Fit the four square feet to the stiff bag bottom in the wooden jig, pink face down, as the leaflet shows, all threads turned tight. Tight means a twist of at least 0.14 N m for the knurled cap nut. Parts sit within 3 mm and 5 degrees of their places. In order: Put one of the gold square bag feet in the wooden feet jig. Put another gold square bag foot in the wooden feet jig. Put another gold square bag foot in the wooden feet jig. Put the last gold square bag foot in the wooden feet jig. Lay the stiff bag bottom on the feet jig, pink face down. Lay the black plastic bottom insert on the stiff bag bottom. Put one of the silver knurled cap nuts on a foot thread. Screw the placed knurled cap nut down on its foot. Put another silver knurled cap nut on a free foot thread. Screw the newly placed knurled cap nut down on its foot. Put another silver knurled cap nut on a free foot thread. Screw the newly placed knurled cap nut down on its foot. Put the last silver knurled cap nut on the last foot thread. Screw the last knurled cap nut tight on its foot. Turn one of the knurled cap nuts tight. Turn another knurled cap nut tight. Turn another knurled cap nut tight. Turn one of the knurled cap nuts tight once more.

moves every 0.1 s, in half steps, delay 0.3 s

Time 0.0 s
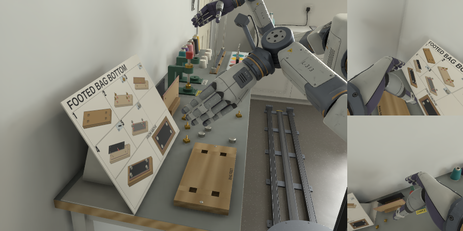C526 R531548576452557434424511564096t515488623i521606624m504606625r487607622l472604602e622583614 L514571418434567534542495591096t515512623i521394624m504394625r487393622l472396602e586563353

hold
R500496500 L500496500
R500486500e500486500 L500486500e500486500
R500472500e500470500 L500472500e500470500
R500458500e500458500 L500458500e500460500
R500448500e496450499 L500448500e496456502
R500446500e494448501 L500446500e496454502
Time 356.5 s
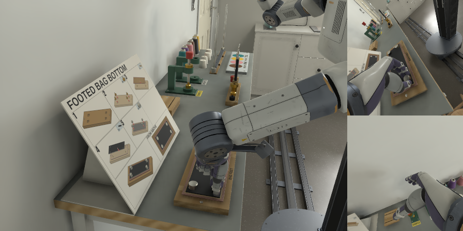C526 R527514598447557438429511570096t515488623i521606624m504606625r487607622l472604602e621547635 L526619399500600500475500403013t517467625i524439625m505440625r490460559l479460553e589536376

L502500501498528499500t498477491i498510496m500512494r499499499l500499499
L500498500498528499500
L500498500500528500500t497478492i498509497m500511495r500499499l500499499
L500498500500528500500
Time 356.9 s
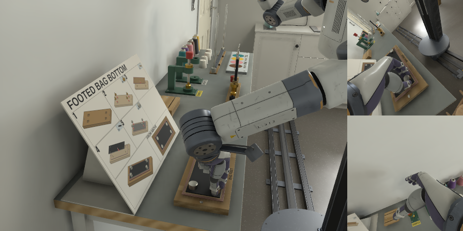C526 R527514598447557438429511570096t515488623i521606624m504606625r487607622l472604602e621547635 L526619399500600500457500410012t517467625i524440625m505440626r490459557l478459552e584536380

L502498501500528500500r500498499
L502500501500526500500
L502500501500516500500
hold
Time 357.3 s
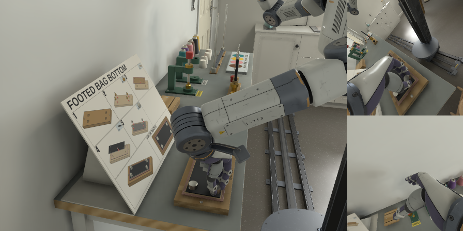C526 R527514598447557438429511570096t515488623i521606624m504606625r487607622l472604602e621547635 L526619399500600500440500420013t517467625i524439625m505440626r490458556l478458551e580537384

L501498498498502499500t496478492m501509496
hold
Lt496478492
L503500500499482502500t498489496i499505498m500505498
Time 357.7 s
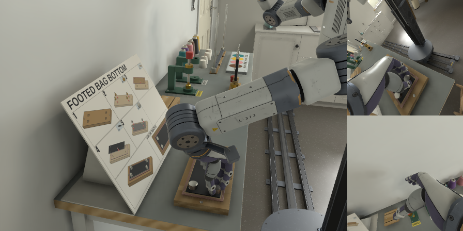C526 R527514598447557437429511570096t515488623i521606624m504606625r487607622l472604602e621547635 L526619400500600500431500428013t517467625i524439625m505441625r490457556l478458551e578537385

L503500500499450502500t501500500i500501500m499500500
L502498497500426500500t502502500i500498500m499498500e546488455
L502498497500416500500t502504500i500495500m499496500
L501498498500414500500t502506500i500492500m500493500r500501502l500501501
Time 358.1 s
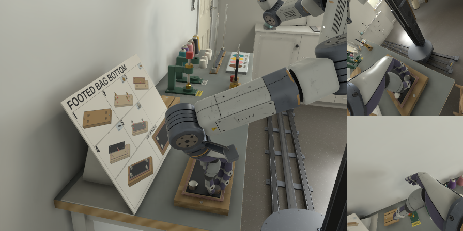C526 R527514599447557437429511570096t515488623i521606624m504606625r487607622l472604602e621547635 L526619400500600500433500426013t515468625i524439625m506440625r490457556l478458551e579537385

L500500500502414501500t500505500i499494500m501493499r500504503l501503503
L498498499502432501500t499503500i499498500m501495500r500501505l500501504
L500498500502462501500t499500500m501499500r500501504l501502504
Lr500500507l501501506
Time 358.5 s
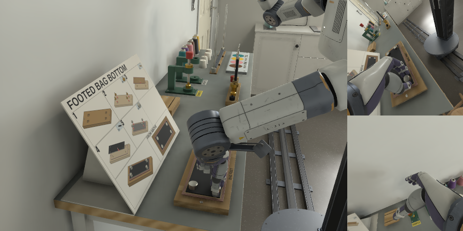C526 R528514598447557437429511570096t515488623i521606624m504606625r487607622l472604602e621547635 L526619399501600499482499402022t516472625i524434625m505436626r490457556l478458551e590535376

Lr500501505
Lr500500504
hold
Lr500500501
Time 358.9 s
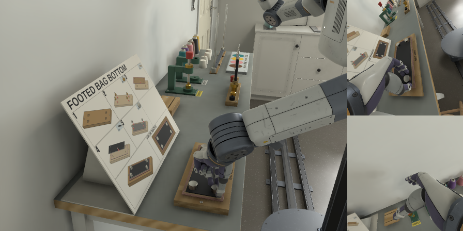C526 R528514598447557437429511570096t515488623i521606624m504606625r487607622l472604602e621547635 L526618399500600500513500401028t515475625i524432625m506432625r490459562l479461556e597534371

hold
hold
Lt500494500i500505500m500506500
Li500511500m500511500
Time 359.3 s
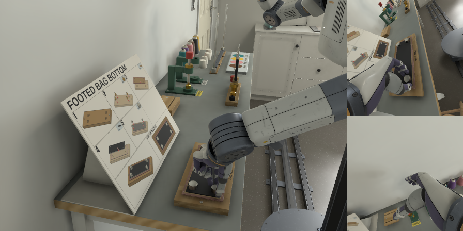C526 R528514598447557437429511570096t515488623i521606624m504606625r487607622l472604602e621547635 L526618399500600500513500401027t515474625i524432625m506432625r490459566l479461559e597534371

L502502501t500494500i500510500m500505500
Lt500494500i500505500m500503500
L501500498t501492498i499502499m500503498
L501500498500502500500t502480493i498506497m500509496r500500497l500499498
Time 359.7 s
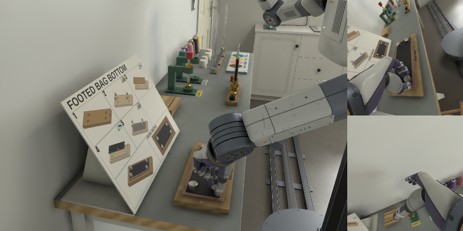C526 R527514598447557437429511570096t515488623i521606624m504606625r487607622l472604602e621547635 L526618400500600500513500401017t515470625i524438626m506438626r490460566l479461559e597534371

L501500498500512500500t503472488i498512495m499513493l500500497e488496506
L500500500500522500500t503476490i498512495m499512494r500500497l501500497
L500500500500528500500m499513494r500500497l501499498
L499498502500528500500t502475490i498513495m500514494r500500497l501499498
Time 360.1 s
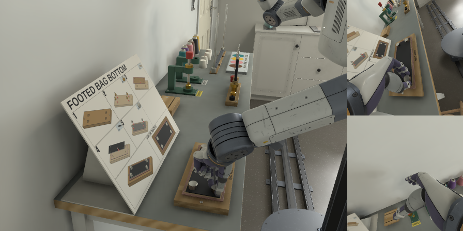C526 R527514598447557437429511570096t515488623i521606624m504606625r487607622l472604602e621547635 L526619399500600500512500401014t515468625i523439625m506438626r490460565l479461558e597534371

L502498501500528500500t501473489i498514495l500500498
L502498501500528500500t500472488i497515495m500514494r500500497l500500498
L502500501500528500500i497514495l500500498
L502500501498526499500t498473489m500513494r500499497l500499498
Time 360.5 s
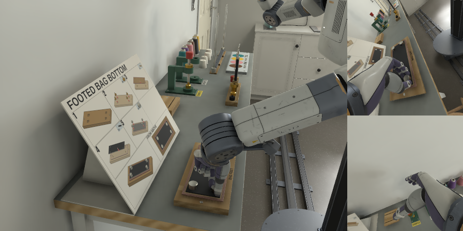C526 R527514598447557438429511570096t515488623i521606624m504606625r487607622l472604602e621547635 L526619399500600500493500400013t518467624i524439625m505440625r490460561l479460555e593534373

L502500501498528499500t497475489m500512494l500499498
L501498498500528500500
L501498498500528500500t495476490i498512495m500511495r499499499l500499499
L501500498500528500500l500499499e478498518
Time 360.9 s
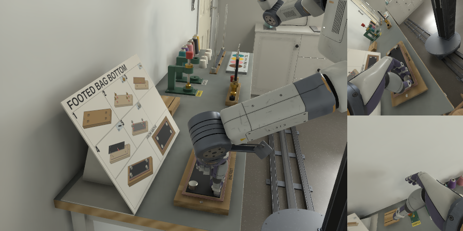C526 R527514598447557438429511570096t515488623i521606624m504606625r487607622l472604602e621547635 L526619400500600500474500404012t520467624i524439625m505440625r490459558l479460553e589536376

L501500498498528499500t494477491m501510495r499499499
L501498498498528499500r500499499
L503498500500528500500t494476490i498513495m501511495
L503498500500528500500
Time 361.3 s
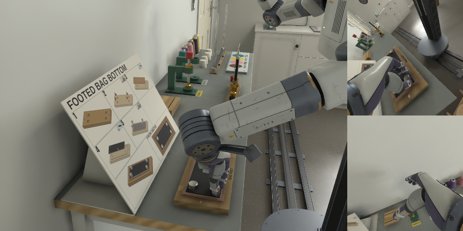C526 R527514598447557438429511570096t515488623i521606624m504606625r487607622l472604602e621547635 L526619399500600500455500411012t519467624i524439625m505440625r490458557l478458551e584537380

L504498498498528499500
L502498497498526499500t493475490m499510495r500499500
L502498497498518499500
hold
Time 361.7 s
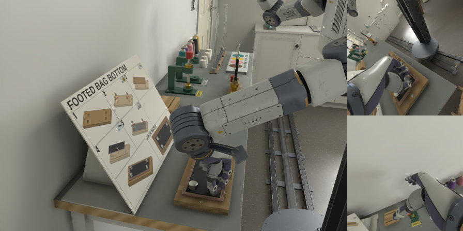C526 R527514598447557438429511570096t515488623i521606624m504606625r487607622l472604602e621547635 L525619400500600500438500421012t519467624i524439625m506440625r490458556l478458551e580537383

hold
L501500498499468502500t496482494i498510497m500508497
L501500498499434502500t498494498i499503499m501503499e541490458
L503498500500418500500t501501500i500499500m500499500
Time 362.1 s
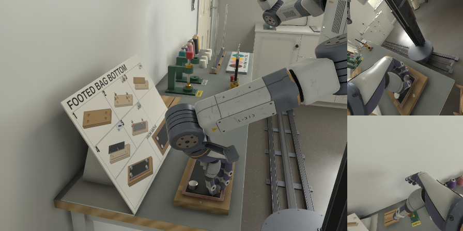C526 R527514598447557437429511570096t515488623i521606624m504606625r487607622l472604602e621547635 L526619400500600500431500428012t518467624i524439625m505441625r490457556l478458551e578537386

L501498498500416500500t502503500i500497500m500497500
L500498500500416500500t503504500i500494500m500496499
L500498500502420501500t500506500i500493500m500494500r500502503l500502504e560480456
L499498502502446501500t498504500i500495500m501495500r500501503l500501503
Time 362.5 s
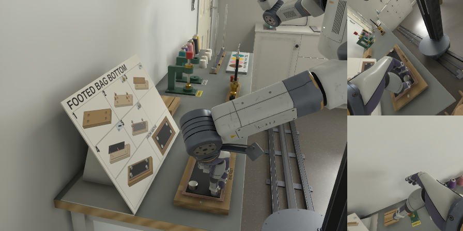C526 R528514598447557437429511570096t515488623i521606624m504606625r487607622l472604602e621547635 L526619399500600499468500405016t516469624i524438625m505438625r490457556l478458551e585536379

L500500500500476503500i499499500m501497500r500502507l501502506
Lr500500504
Lt499500500r500500504l500500503
Lr500500502l500500502
